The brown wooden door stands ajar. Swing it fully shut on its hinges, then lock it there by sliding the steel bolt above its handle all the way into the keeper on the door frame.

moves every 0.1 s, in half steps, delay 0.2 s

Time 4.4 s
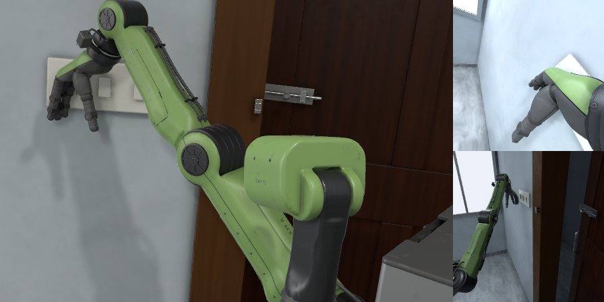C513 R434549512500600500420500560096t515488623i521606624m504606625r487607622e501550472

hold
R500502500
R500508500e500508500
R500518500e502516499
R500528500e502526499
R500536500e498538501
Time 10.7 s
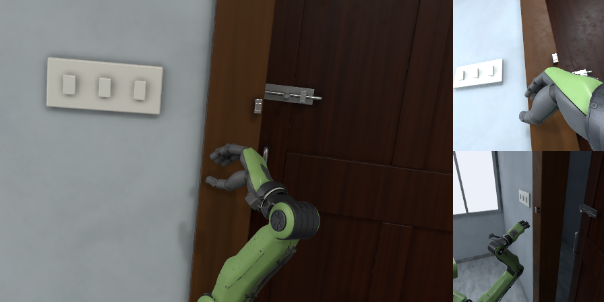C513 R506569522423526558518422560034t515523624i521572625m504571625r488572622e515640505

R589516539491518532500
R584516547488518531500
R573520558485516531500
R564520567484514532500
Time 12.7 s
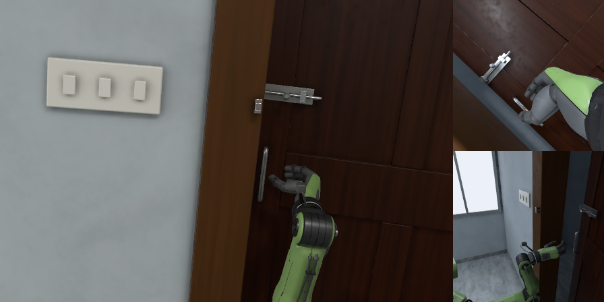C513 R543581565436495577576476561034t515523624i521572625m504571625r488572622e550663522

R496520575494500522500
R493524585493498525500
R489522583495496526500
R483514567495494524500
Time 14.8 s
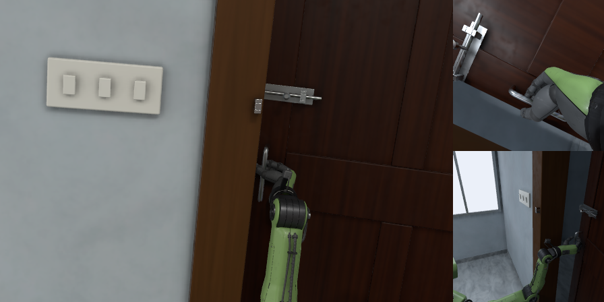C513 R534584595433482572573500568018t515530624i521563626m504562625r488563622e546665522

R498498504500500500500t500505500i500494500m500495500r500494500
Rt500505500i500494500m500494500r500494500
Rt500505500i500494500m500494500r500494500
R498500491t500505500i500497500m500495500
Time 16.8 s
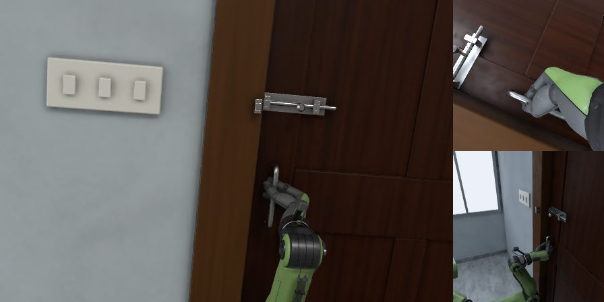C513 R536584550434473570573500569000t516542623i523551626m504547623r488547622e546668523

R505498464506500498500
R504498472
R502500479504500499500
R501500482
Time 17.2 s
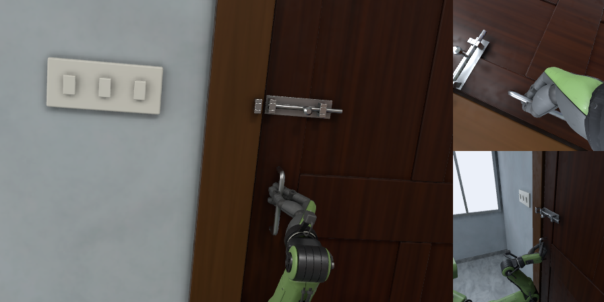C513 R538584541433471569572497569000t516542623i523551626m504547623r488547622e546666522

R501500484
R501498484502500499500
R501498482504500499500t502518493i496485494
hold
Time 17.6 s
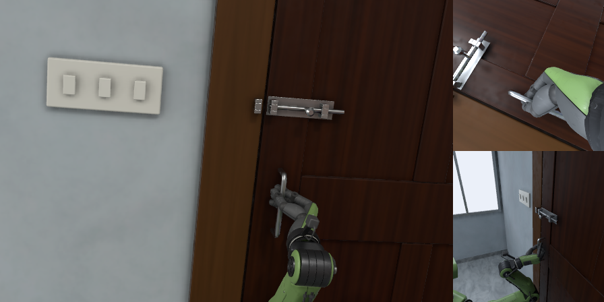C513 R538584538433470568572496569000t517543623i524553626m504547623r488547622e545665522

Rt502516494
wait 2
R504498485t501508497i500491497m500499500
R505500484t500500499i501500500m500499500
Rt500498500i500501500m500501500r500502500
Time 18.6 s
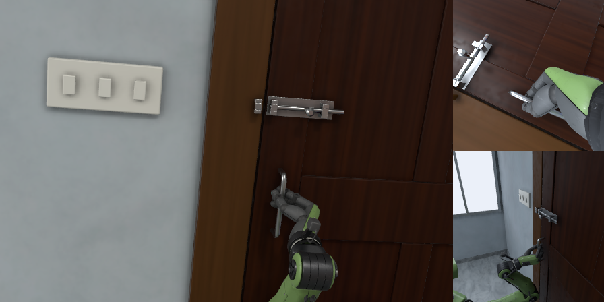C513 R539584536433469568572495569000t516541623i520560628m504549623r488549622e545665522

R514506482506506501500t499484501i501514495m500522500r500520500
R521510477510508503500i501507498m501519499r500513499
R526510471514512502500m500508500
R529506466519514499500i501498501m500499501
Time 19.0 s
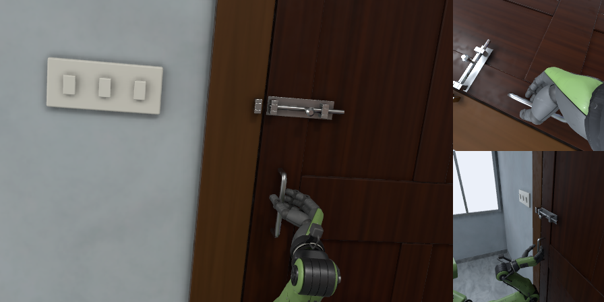C513 R541585533435467568574494567032t515524624i520573624m504570624r487569622e547665522

R531494465522516493500m500496501
R529460471520508493500
R527420480515498496500
R522394489508488497500m500499500
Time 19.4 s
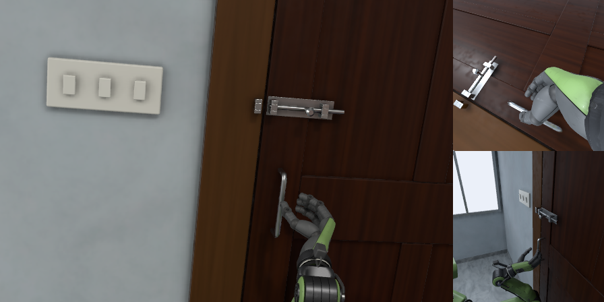C513 R547585527441459570580483558035t515522624i521572625m504573625r487572621e555668523

R521388495505484496500
R518388497502480496500
R515388496501480494500
R510400497501480494500
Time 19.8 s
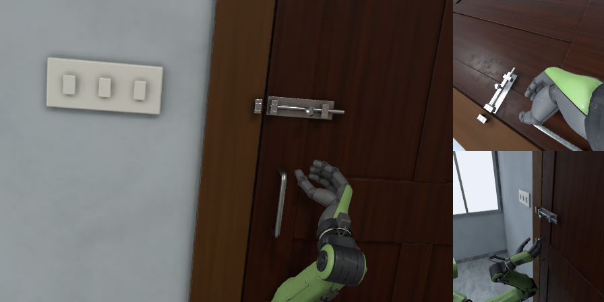C513 R552561524433458561573478565035t515522624i521572625m504571625r487572621e543646517

R509414498499484496500
R504432502499486496500
R503448500500490497500
R500472500
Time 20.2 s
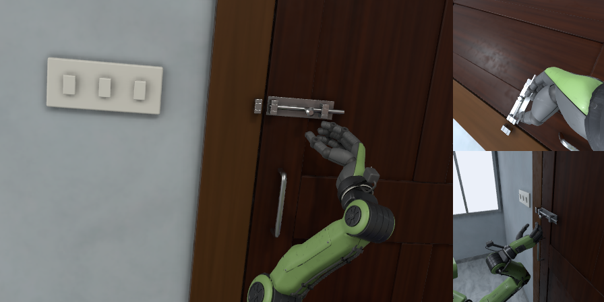C513 R554543523424461552563475574035t515522624i521572625m504571625r487572621e540628507

hold
R498500501500500500500
hold
R500500503
R498500514
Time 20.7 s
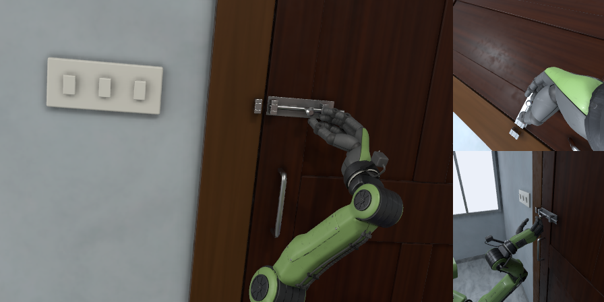C513 R554539523423461550561475575035t515522624i521572625m504571625r487572621e540625505

R495502526498502501500
R491502534497502500500
R488500534
R484498522
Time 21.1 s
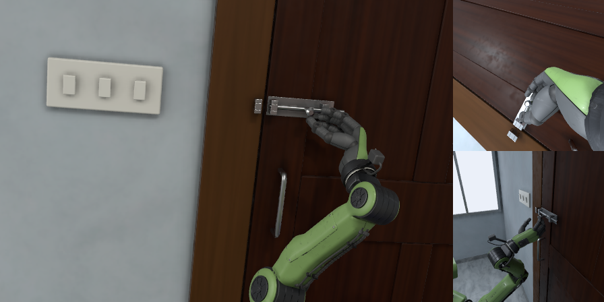C513 R553539528423462551562476575035t515522624i521572625m504571625r487572621e540627507

R482500509
R482500499503500500500
R482500493503498500500
R477500492i500499500
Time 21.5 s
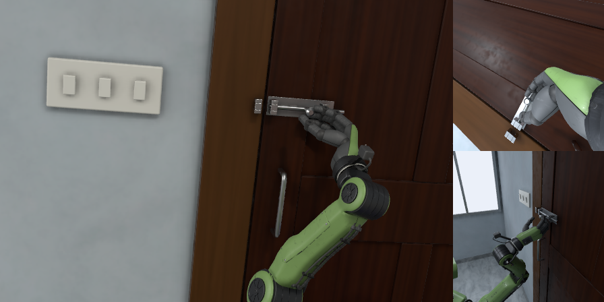C513 R550539531423462552562476575035t515522624i521572625m504572625r487572621e539628507

R470500490502496499500
R462498493503496498500i499496500m500495500
R460498493503496498500i499494500m500493500
R461498491503496498500m501492499
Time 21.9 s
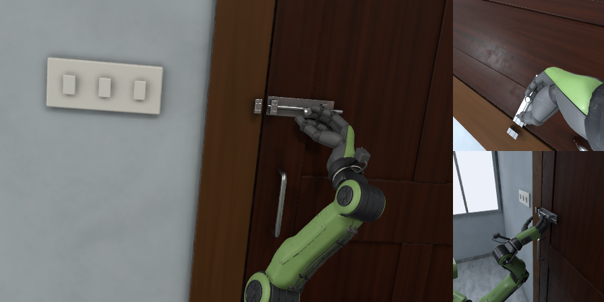C513 R547539530423461550561475575039t515522624i521575626m504576626r487572621e537629508

R462498493i499493499m501492499
R465498493500496497500m501491498
R470498493500496497500i499493499
R471498491502496499500i500493499m501491498
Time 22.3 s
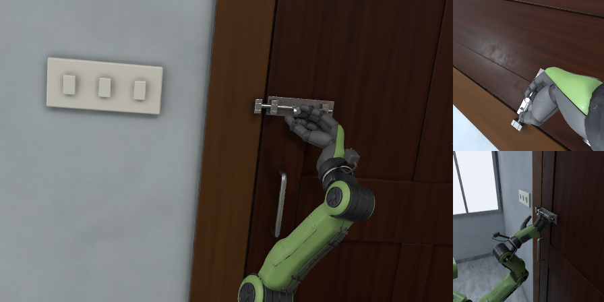C513 R542540529422461548560473575038t515522624i521574626m504575626r487572621e534631508

R472498493502496499500i500492499m501490498
hold
Ri499491498m500488497
Ri499490498
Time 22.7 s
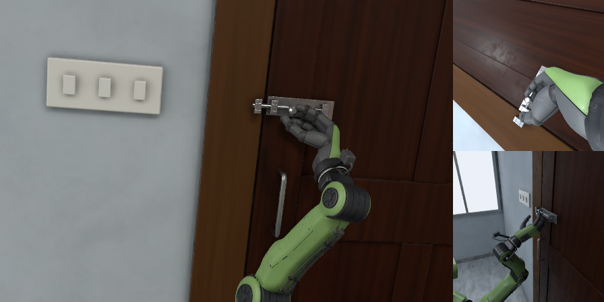C513 R541540529422460547560473576038t515522624i522574626m504576626r487572621e533631508

Rm500487497
R478496494t500495500i499495498m501492497r500506500
R489496496500498497500t500486500i498505499m501501498r500514500
R504496492499500498500t500482501i498514500m501508499r500517501
R522496476t500486500i498515500m501511499r500513500
R535496457i500512500m501512500
R534498435505498496500i501505500m500508501
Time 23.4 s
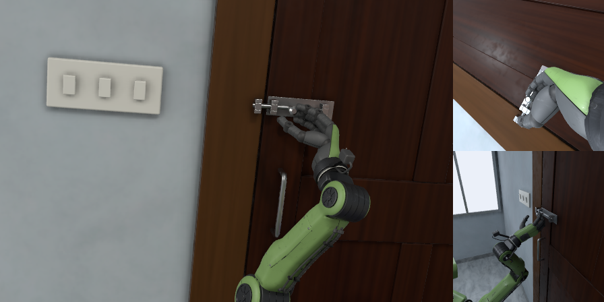C513 R541539528421461548559473576060t515507625i520583625m504581625r487587622e534630507

R525500422509498496500
R518500420512500496500
R512502426514500495500m499500500
R506502441512500496500
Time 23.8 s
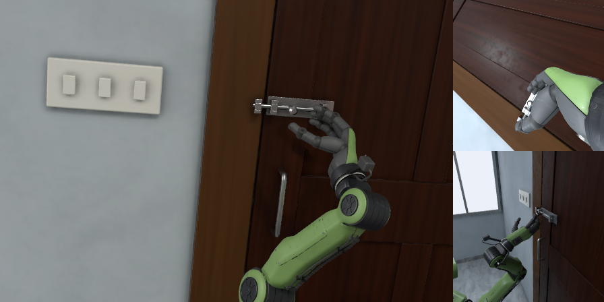C513 R547539515421460546559469575073t515503624i520591625m505591625r487591621e535624503

R501500454510500497500
R498500474
hold
hold
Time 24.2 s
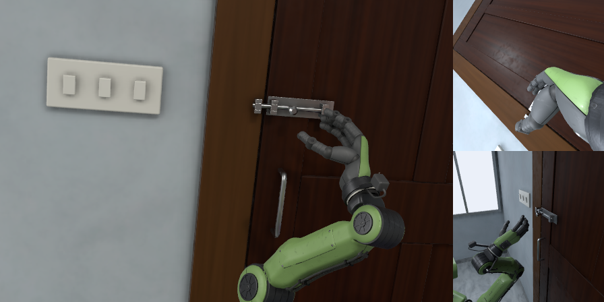C513 R548540503420458543558462572073t515503624i521591625m504591625r487591621e533622501

hold
hold
hold
hold
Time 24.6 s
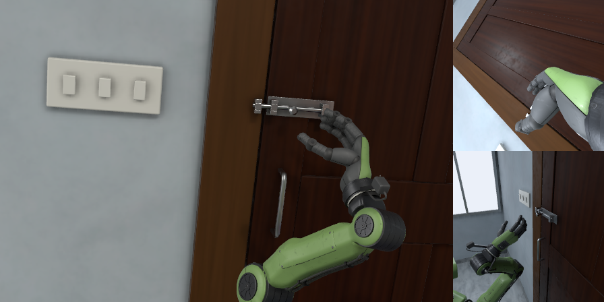C513 R548540503420458542558461572073t515503624i521591625m504591625r487591621e533622501

hold
hold
hold
hold
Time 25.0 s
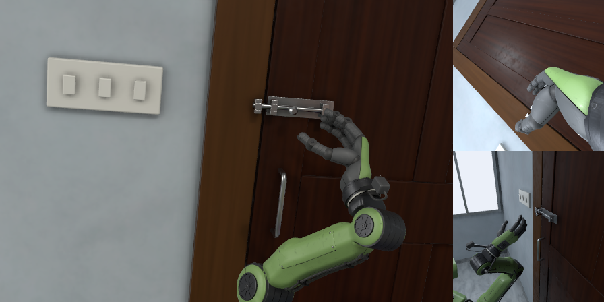C513 R548540503420458542558461572073t515503624i521591625m504591625r487591621e533621501

hold
hold
hold
hold
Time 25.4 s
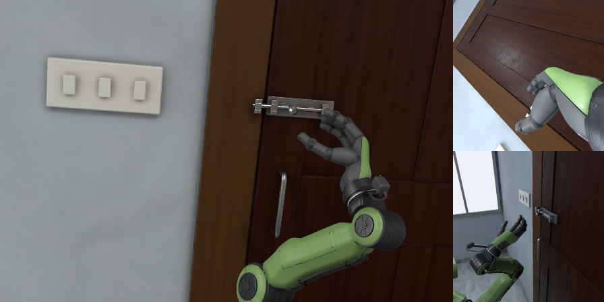C513 R548540503420458542558461572073t515503624i521591625m504591625r487591621e533621501

done
